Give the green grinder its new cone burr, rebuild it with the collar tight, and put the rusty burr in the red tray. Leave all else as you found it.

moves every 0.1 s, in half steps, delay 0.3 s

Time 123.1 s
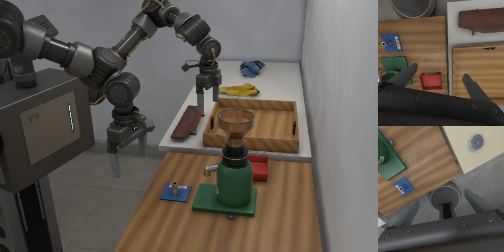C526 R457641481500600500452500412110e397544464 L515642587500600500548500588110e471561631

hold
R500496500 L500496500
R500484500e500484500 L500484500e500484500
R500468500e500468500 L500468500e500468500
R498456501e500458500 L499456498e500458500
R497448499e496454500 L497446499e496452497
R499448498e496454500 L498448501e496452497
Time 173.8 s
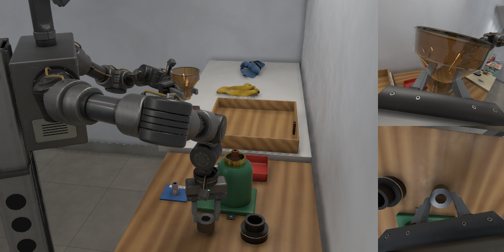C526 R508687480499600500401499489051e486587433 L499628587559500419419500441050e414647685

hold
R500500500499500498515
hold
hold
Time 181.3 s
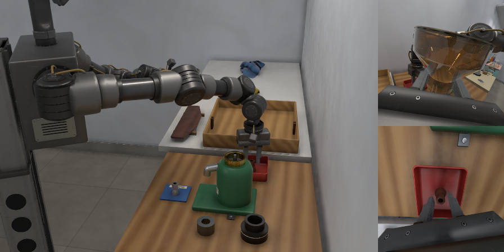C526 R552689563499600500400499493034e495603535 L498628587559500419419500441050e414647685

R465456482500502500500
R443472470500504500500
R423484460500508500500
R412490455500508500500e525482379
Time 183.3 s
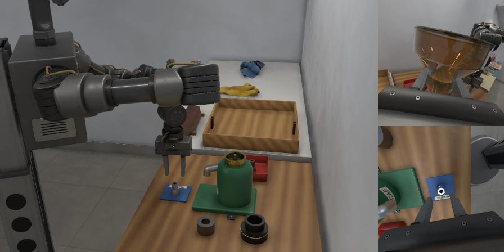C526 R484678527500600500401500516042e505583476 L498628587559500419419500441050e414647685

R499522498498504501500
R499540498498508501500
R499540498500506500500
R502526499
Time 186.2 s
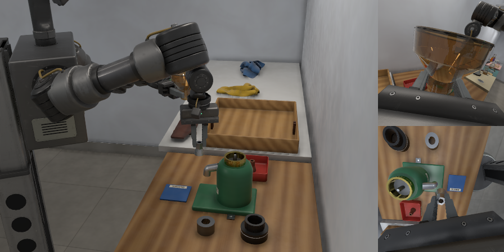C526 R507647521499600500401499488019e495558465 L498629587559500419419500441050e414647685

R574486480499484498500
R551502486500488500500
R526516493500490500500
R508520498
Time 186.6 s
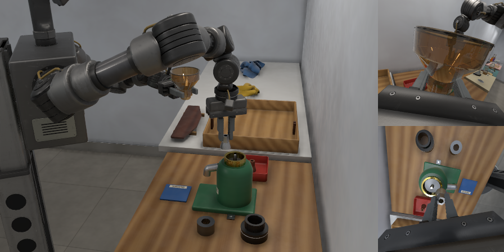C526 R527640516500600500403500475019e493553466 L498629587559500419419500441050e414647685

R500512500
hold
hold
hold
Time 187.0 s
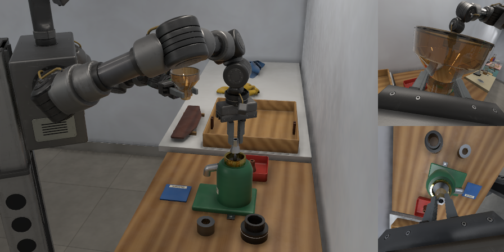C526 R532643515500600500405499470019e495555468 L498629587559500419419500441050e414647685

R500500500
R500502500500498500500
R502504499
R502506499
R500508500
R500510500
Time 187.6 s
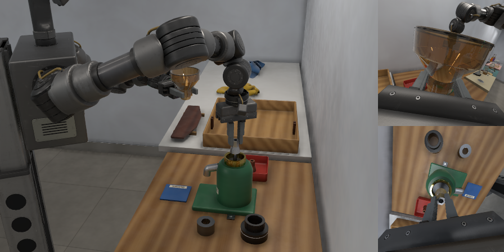C526 R532643515500600500405500469019e495555468 L498629587559500419419500441050e414647685

R500510500
R499508498
R499508498
R498508501
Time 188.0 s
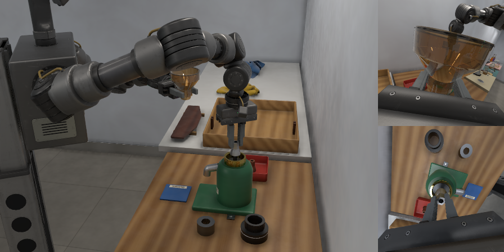C526 R532645515500600500405500469019e496556468 L498629587559500419419500441050e414647685

R498510501
R500510500
R500510500
R500508500
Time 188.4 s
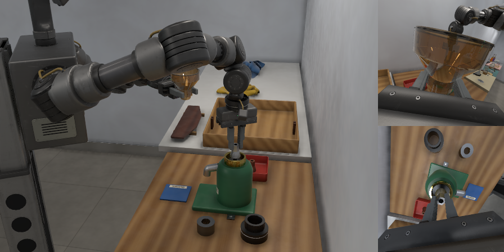C526 R532647514500600500405500469019e496558468 L498628587559500419419500441050e414647685

R500508500
R500508500
R500508500
R500510500
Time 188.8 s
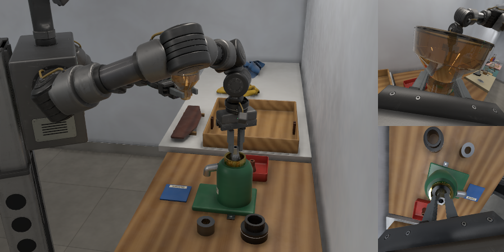C526 R532649515500600500405500469019e497559468 L498629587559500419419500441050e414647685

R500510500
R500508500
hold
hold
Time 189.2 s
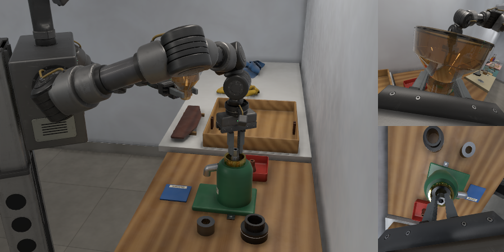C526 R532651515500600500405500469019e497560468 L498628587559500419419500441050e414647685

hold
R500500500
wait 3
R500500500500500500515
hold
hold
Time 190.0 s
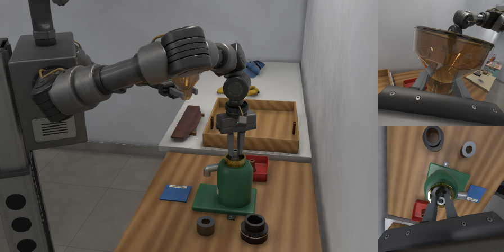C526 R532652515500600500405500469019e497561468 L498629587559500419419500441050e414647685

R500500500
R500490500
R499468498
R495454496501500497539
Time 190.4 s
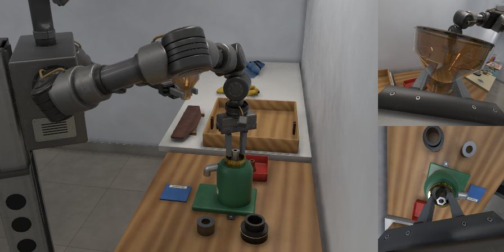C526 R532652515500600500405500469034e497561468 L498629587559500419419500441050e414647685

R487460484501504497500
R475482466500508500500
R462510443501514502500
R452534428501518502500
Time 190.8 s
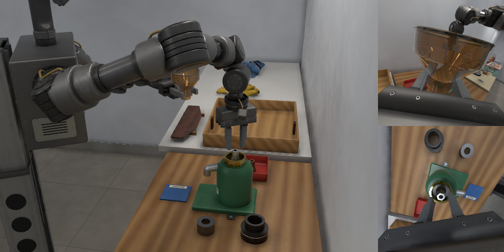C526 R531645514501600500405501469034e496557467 L498629587559500419419500441050e414647685

R444544419500520500500
R444548419500522500500
R446554422498522501500e468532424
R452564433498522501500
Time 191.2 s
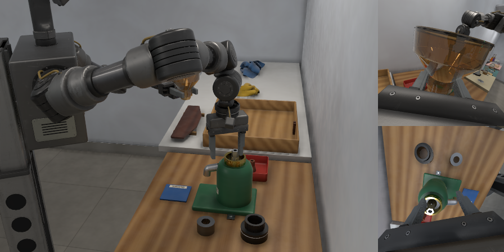C526 R523649501500600500402500480073e492559455 L498629587559500419419500441050e414647685

R461578446500524500500
R470590457501524502500e490572456
R482596471500522500500e501572477
R490586485500518500500e506570490
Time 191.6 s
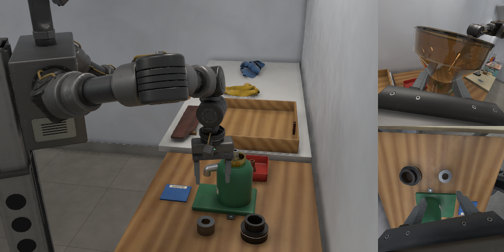C526 R512661486501600500400501496073e485566438 L498628587559500419419500441050e414647685

R494560494500512500500e504554491
R497532499500506500500
R500512500
hold
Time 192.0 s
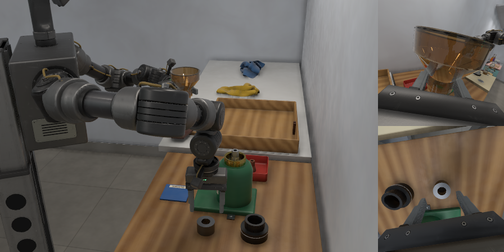C526 R508680480500600500401500511073e485581432 L498629587559500419419500441050e414647685

hold
hold
R497518499
R495534498
R497532499
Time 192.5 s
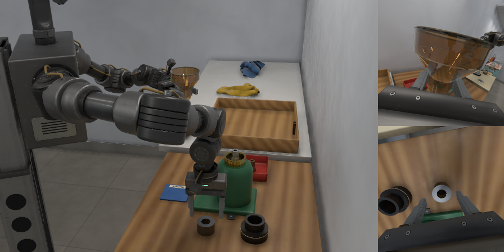C526 R508683480500600500401500513073e485585432 L498629587559500419419500441050e414647685

R500520500
hold
hold
hold
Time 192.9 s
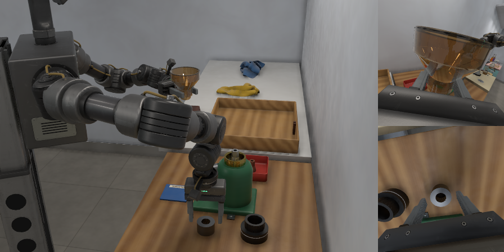C526 R508688480500600500401500513073e486588433 L498628587559500419419500441050e414647685

R500500500500500500468
R500502500
Re497508495
hold
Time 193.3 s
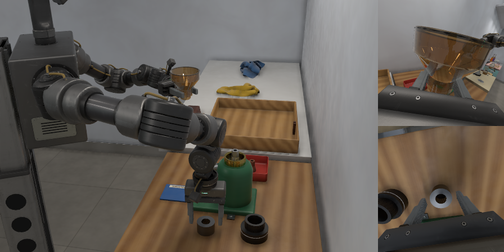C526 R508689480500600500401500513073e486589433 L498628587559500419419500441050e414647685

hold
hold
hold
hold
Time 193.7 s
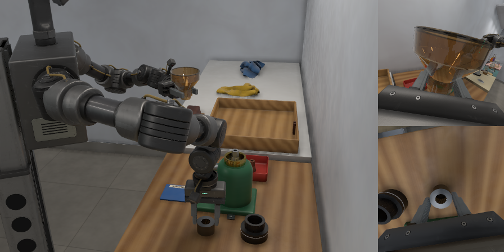C526 R508689480500600500401500513052e486590432 L498629587559500419419500441050e414647685

R500476500
R500448500500498500500
R503418505500496500500
R507402512500494500500
R513398520500492500500
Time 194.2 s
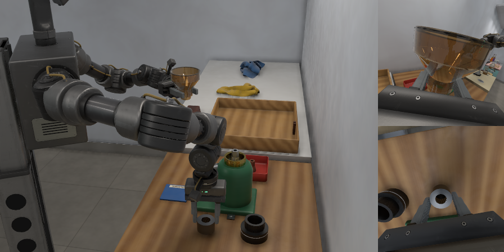C526 R508686480500600500401500513052e486589432 L498629587559500419419500441050e414647685

R519402531500492500500e505432527
R529408541498492501500e514424542
R535414552500492500500e516422555
R539424559500492500500e517424566
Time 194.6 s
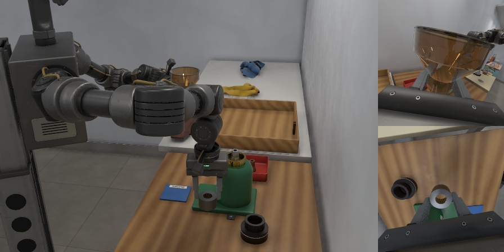C526 R510666483500600501400500508052e484580431 L498628587559500419419500441050e414647685

R543430563500492500500
R548436567500492500500
R547442570500492500500
R546448568500494500500e514450584
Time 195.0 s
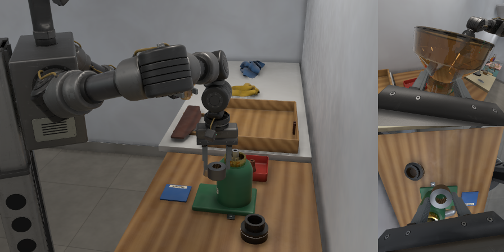C526 R518649494500600500400500502052e487563442 L498629587559500419419500441050e414647685

R543456563499494498500e510454581
R533484548501494497500e512482560
R521516530502494499500
R511528512500496500500
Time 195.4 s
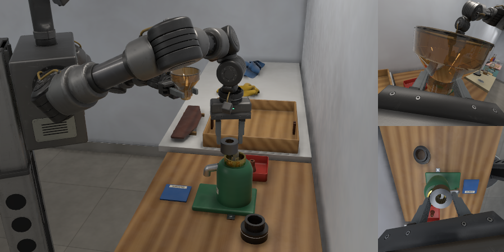C526 R528637509499600500400499497052e491554459 L498629587559500419419500441050e414647685

R504524503500496500500
R498512501
R498504501
hold
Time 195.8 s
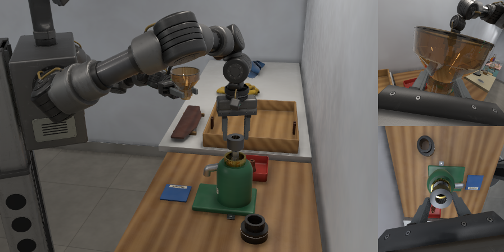C526 R532640515500600500400500493052e494553468 L498629587559500419419500441050e414647685

hold
hold
R497500499
R497502499
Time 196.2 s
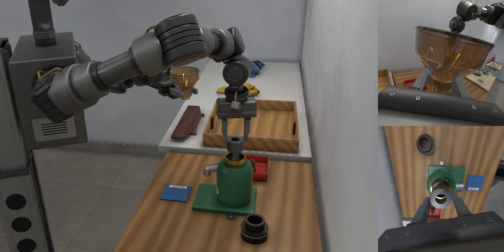C526 R532641515500600500400500493052e494554468 L498628587559500419419500441050e414647685

R497506499
R500510500
R500510500
R500508500
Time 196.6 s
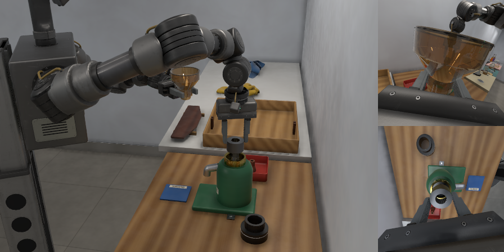C526 R532642515500600500400500493052e494554468 L498628587559500419419500441050e414647685

R500508500
R499510498
R499510498
R498510501
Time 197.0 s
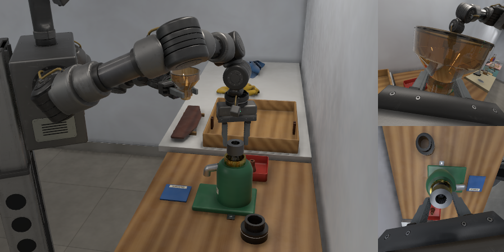C526 R532644515500600500400500493052e495555468 L498629587559500419419500441050e414647685

R498508501
R498508501
R500508500
R500510500
